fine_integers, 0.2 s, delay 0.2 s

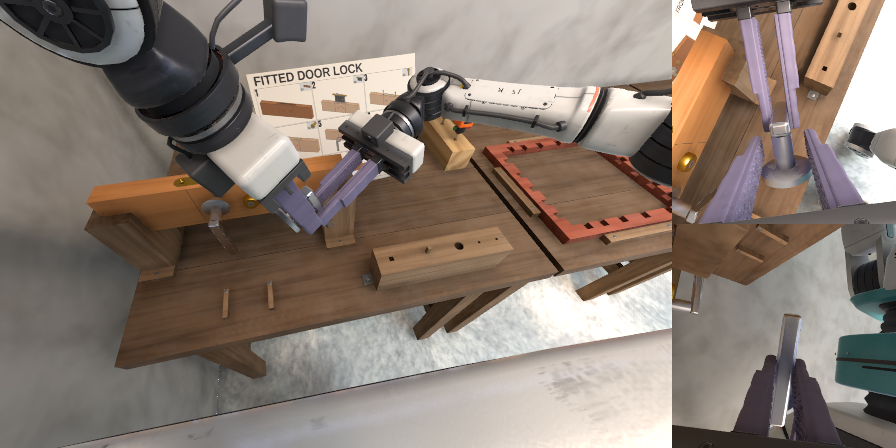R 386 -26 229, -53 78 -34, -83 -56 0, 17. L 367 1 256, 19 -28 -94, -83 -56 0, 44. Base. Head -10 53. Camera 143 -12 519, 59 -10 -80, -17 -99 0
38589,-2587,22917,-19518,10375,13660,1730,36680,128,25572,26025,-13750,4532,4404,0,0,0,-1681,9277

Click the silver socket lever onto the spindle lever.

38584,-2595,22911,-19504,10366,13673,4029,36664,129,25585,26013,-13747,4547,63,-1,-2,-2,-1675,9272
